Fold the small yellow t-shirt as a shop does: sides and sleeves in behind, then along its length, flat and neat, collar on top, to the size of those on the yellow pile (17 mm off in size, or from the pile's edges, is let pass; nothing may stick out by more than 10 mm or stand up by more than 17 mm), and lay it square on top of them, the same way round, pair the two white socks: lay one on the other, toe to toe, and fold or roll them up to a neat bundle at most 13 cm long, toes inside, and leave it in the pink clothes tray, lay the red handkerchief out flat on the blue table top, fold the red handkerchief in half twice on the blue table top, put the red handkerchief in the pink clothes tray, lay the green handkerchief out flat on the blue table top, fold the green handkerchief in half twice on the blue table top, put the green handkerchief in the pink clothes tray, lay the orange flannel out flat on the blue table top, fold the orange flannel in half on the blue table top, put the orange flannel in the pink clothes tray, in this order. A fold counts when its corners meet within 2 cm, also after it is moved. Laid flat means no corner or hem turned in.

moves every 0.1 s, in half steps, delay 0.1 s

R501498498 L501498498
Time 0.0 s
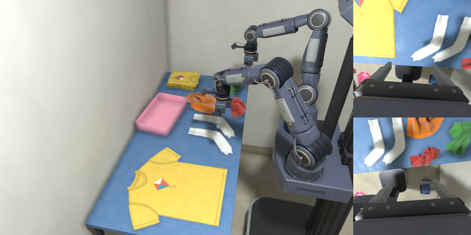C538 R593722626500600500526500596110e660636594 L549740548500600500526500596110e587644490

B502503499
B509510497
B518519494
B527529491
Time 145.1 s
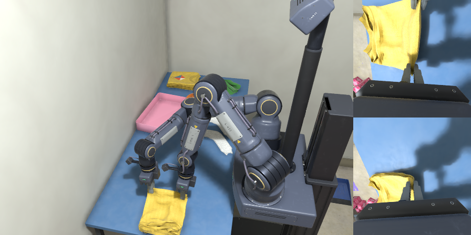C538 R467778474505599490526509596008e514714540 L501777465490599493526509596007e530643467

R504438508504500499500 L503438509504500499500
R506438508 L505438510
R505440510503500499500 L505440510503500499500
R504442512503500499500 L505442510503502499500
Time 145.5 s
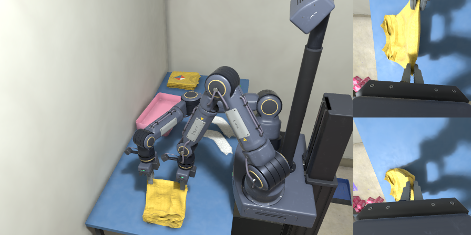C538 R468763476506600492526506596008e514706542 L501763467491600496526506596007e540634461

R504444514504502499500e501476503 L504444512503504499500
R507446517504510499500e503480509 L504446512503510499500
R509444522503516499500e502476513 L504444514503514499500
R511444529503518499500 L504444514503518499500
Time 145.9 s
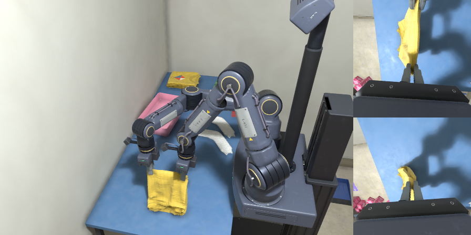C538 R468753479506600494531504595008e514701544 L502753470492600498531504595007e548628453

R512444534503518499500 L503444516503518499500
R513444538503518499500 L503446516503518499500
R514446541503518499500 L503448516503520499500
R515452543503520499500e517458537 L502452518503520499500
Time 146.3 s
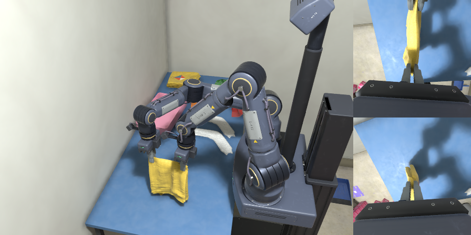C538 R470741487506600495543502590008e516694550 L502741473493600501543502590007e554625444

R515458543503520499500e518458535 L504458518503520499500
R517464544503518499500e519460536 L504464520503518499500
R518472542501518498500e518466534 L504472520503518499500
R516478541501522498500e521472537 L504480520502524501500
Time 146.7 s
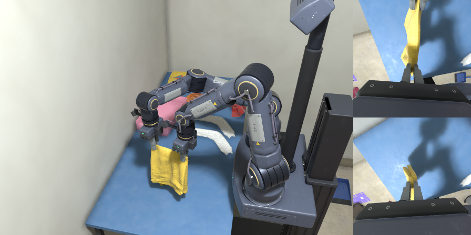C538 R474732497506600496557500582008e521685558 L503732477494600504557500582007e556624440

R516482541501528498500 L504484520500528500500
R518484542500530500500 L501484522500530500500
R518486540500530500500 L501486523500530500500
R520486541500530500500 L500486525500530500500
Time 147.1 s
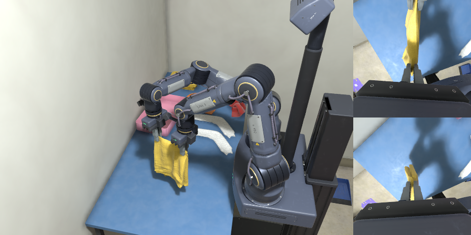C538 R477729505506600495570500571008e526681567 L503729481495600505571500571007e555624439

R520484541500530500500e523492537 L499486527500530500500
R522486541502528501500 L499486527502530501500
R522488541500528500500 L497488527502528501500
R523486539500528500500 L497488527500528500500
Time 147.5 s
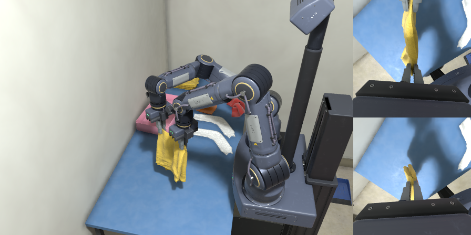C538 R481726513504600494584500554008e532678575 L502726487496600507584500554007e553624440

R526488542500530500500 L496490530500530500500
R528488543500530500500e534488537 L495490532500530500500
R526490542500528500500e534494537 L496490530500530500500
R528490543500530500500e537492536 L494490532502530501500
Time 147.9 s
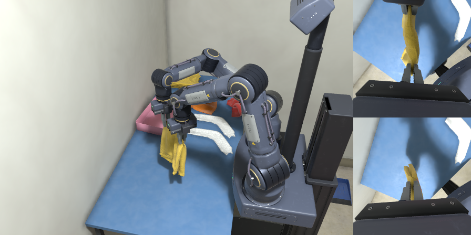C538 R486724523503600493594500535008e539675583 L501724494498600507594500535007e550625443

R528490543500530500500 L494492532502528501500
R530492544500528500500 L493492533500528500500
R531492544501528498500 L492492535500530500500
R531494544500530500500e547488531 L492494537500530500500
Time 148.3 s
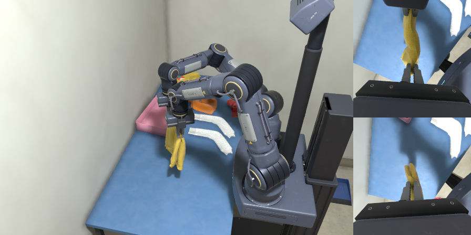C538 R492723532501600493599500514007e549671590 L499723501500600508599499514007e547627447

R531494544500530500500e547492531 L492494537502530501500
R533494547500530500500e552488528 L491494539502530501500
R531494544500528500500e551486524 L492496537502528501500
R532496542500526500500e550488521 L492498535500528500500
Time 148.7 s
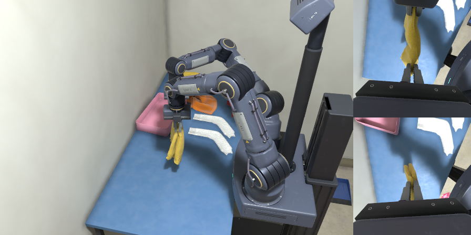C538 R498722542499600492600500492007e560669597 L497722510501600508600500492007e542630452

R530496537500524500500e547488518 L491498533500524500500
R524498529501520498500e536490512 L494498525500518500500
R518498521501514498500e527494509 L496498518502514501500
R509498510502506501500 L499498508502508501500
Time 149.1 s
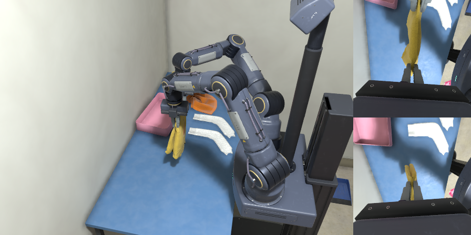C538 R504721550499600492597499476007e569667599 L495722517503600508597499476007e539633456

R504498501 L500498500
hold
hold
hold
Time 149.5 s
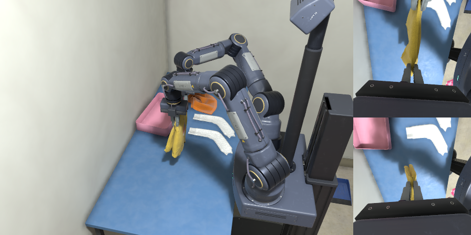C538 R504721551498600493597500474007e570666600 L495722517503600508597500474007e539633456

hold
R501498496
L501498496
R501498496
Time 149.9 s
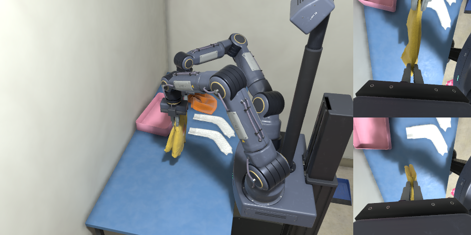C538 R504721551498600493597500474007e569666600 L495722517503600508597500474007e539633456

hold
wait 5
Re504486493
Re514456477
Re520434465
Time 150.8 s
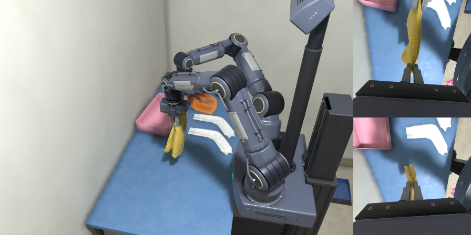C538 R504721551498600493597500474007e571662597 L495722517503600508597499474007e539633456

R501496496e520430458
Re517436455
Re514442452
Re512448451
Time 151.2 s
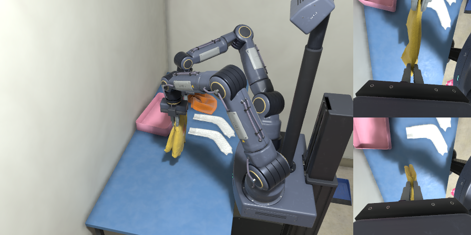C538 R504721551498600493597500474007e575648588 L495722517503600508597500474007e539633456

Re509454454 L503498497
Re506460456
Re504464457
Re503468459
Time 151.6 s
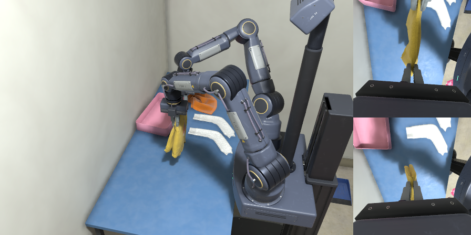C538 R504721551498600493597500474007e576639578 L495722517503600508597500474007e539633456

Re501472460
Re500476462
Re500480462
Re499482464
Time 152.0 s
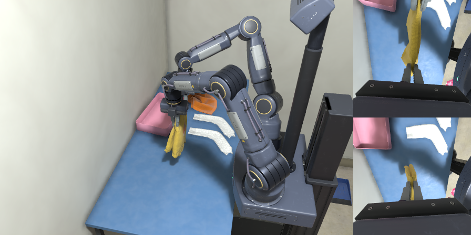C538 R504721551498600493597500474007e577634570 L495722517503600508597500474007e539633456

Re497482465
Re496484467
Re496486467
Re496488467
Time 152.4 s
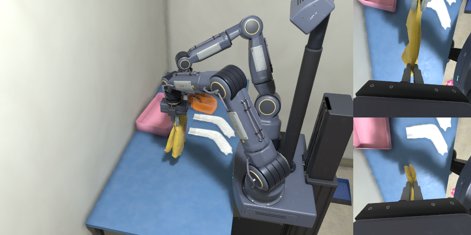C538 R504721551498600493597500474007e577630563 L495722517503600508597500474007e539633456

Re496488469
Re494488466
Re495492471
hold
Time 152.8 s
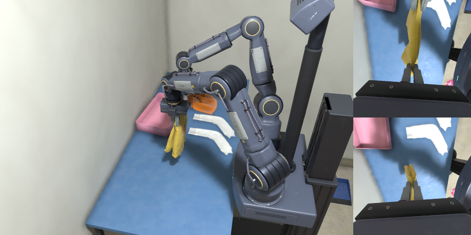C538 R504721551498600493597500474007e576628556 L495722517503600508597500474007e539633456

hold
hold
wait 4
R503496499 L501496498
R503488499e496488499 L501488498e502490507
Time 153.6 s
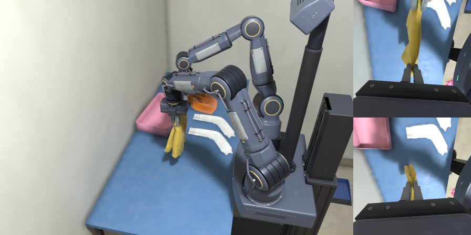C538 R504721551498600493597500474007e576628556 L495722517503600508597500474007e539633456

R501476498e496476499 L501476498e502476507
R501470498e496470499 L503472499e501472504
R503478499e498480499 L503480497e497480501
hold
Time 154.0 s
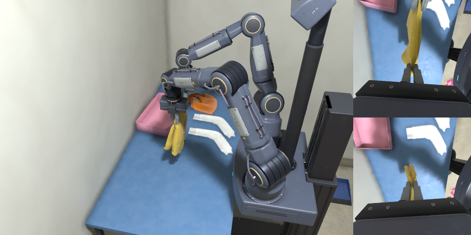C538 R504716551498600493597500474007e576623555 L495717517503600508597500474007e540628457

hold
hold
hold
hold
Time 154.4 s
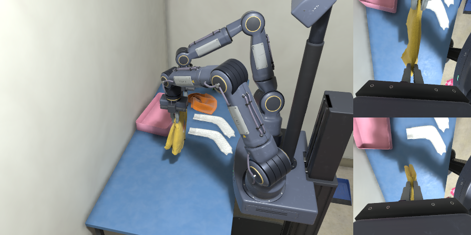C538 R504716551498600493597500474007e576623555 L495717517503600508597500474007e540628457

B500499500
B501494498
B503487497
B506479495
R501500503 B508471493
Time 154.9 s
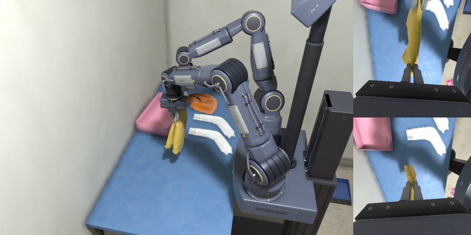C538 R505716556498600494596500474007e576623561 L495717522503600508596500473007e539628462

B509465491
B510458490
B511452488
B513446486
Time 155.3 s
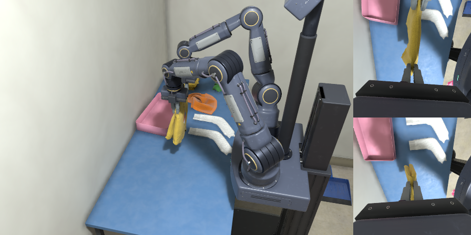C538 R506716573498600494596500471007e579623579 L496717540503600508596500471007e539628482

B514442485
B515437485
B516435484
B517431483
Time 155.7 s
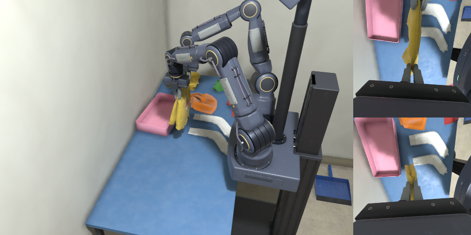C538 R511716604498600494594500467007e583623607 L499717571503600508594499467007e539628511

L502498501 B517429482
B516430482
B517429482
B517430483
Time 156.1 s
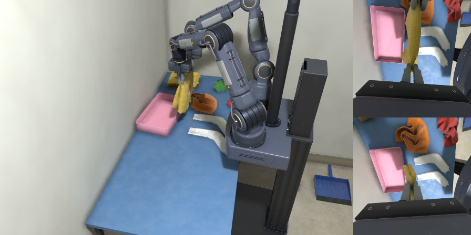C538 R519716644497600494592500461007e590623639 L505717612504600508592500461006e541628546

B517431483
B516433483
B515438484
B514440485
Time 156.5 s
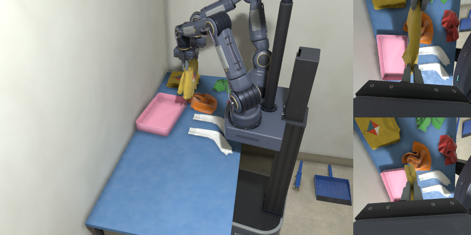C538 R526716674497600494590500457007e598623669 L510717642504600507590499457006e544628578

B513446487
B512450488
B511456489
B509462490
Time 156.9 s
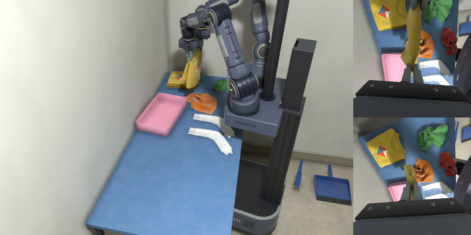C538 R533716700497600494589500454007e605623691 L517717669504600507589500454006e548628602

B508469492
B506476494
B504483496
B502491498
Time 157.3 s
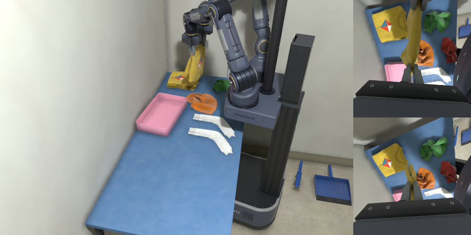C538 R538716714497600494588500452007e609623702 L521717684504600507588500452006e550628614

hold
hold
hold
hold
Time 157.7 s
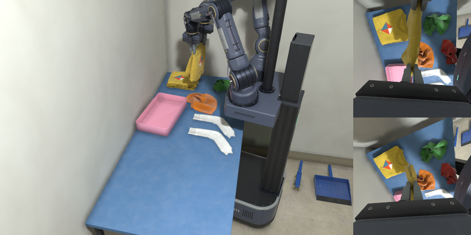C538 R538716715497600494588500452007e609623703 L521717685505600507588500452006e550628615

hold
hold
hold
hold
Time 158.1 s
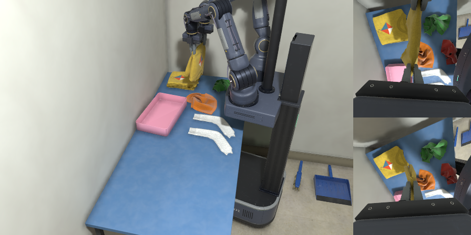C538 R538716715497600494588500452007e609623703 L521717685505600507587500452006e550628615

hold
hold
hold
hold
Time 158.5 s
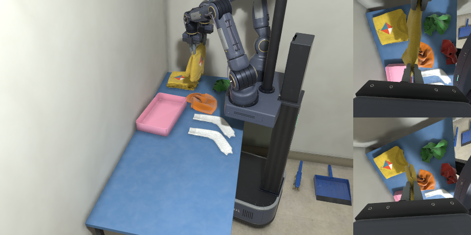C538 R538716715497600494588500452007e609623703 L521717685505600507587500452006e550628615

hold
hold
hold
hold
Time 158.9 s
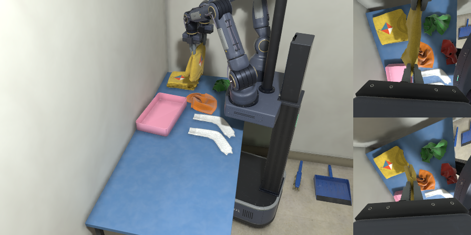C538 R538716715497600494588500452007e609623703 L521717685505600507587500452006e550628615

hold
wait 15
R505498504500498500500 L508498503500498500500
R511498512499496497500 L516500510501496498500
R518500521499494496500 L526500517499494496500
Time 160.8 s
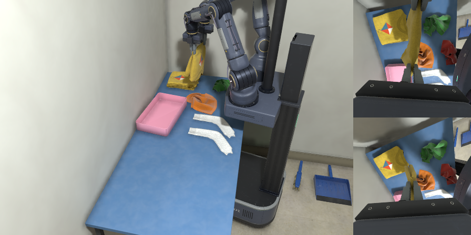C538 R539716717497600493588499453007e610623703 L523717686505600507588499453006e551628616

R521504526499492496500 L531502521499494496500
R523504531499492496500 L536504525499492496500
R527506532497490495500 L540506526499490496500
R527508532497490495500 L540508526497488495500
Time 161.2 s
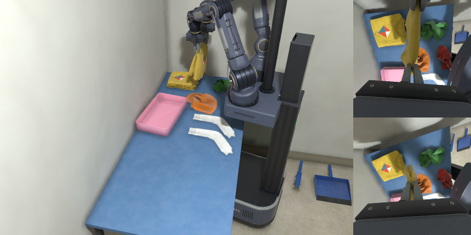C538 R544717723501600492591496459007e610624705 L530718691508599507591496459006e553629620

R523510531499490496500 L536508525497490495500
R522510529500488494500 L535510522500490494500
R525512527500488494500 L535510520500490494500
R523514525500490494500 L533512520499490496500
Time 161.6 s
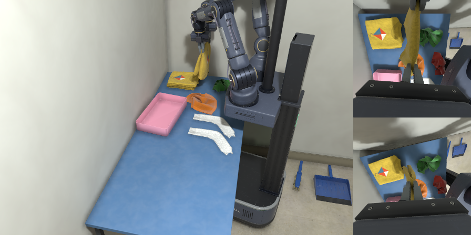C538 R549720730506599492594492467007e609625707 L537720697511599506594491466006e555631625

R523516525499492496500 L533514522499490496500
R521520526499492496500 L535520522499492496500
R523526527499492496500 L535526522499492496500
R521530524499492496500 L533528522499492496500
